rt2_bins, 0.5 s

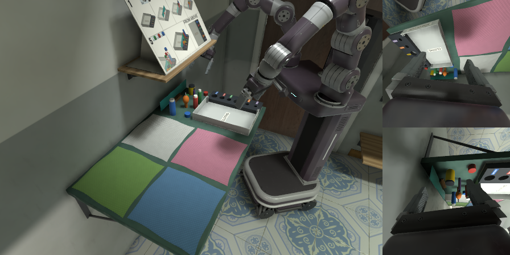R 528 -325 123, 46 34 -82, -78 60 -18, 94. L 440 188 215, 16 -34 -93, 90 45 0, 94. Base. Camera 794 890 704, -13 -76 -64, -98 18 -1

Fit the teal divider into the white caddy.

0 140 131 124 129 130 126 140 128 128 128 128 128 128 0 128 128 128
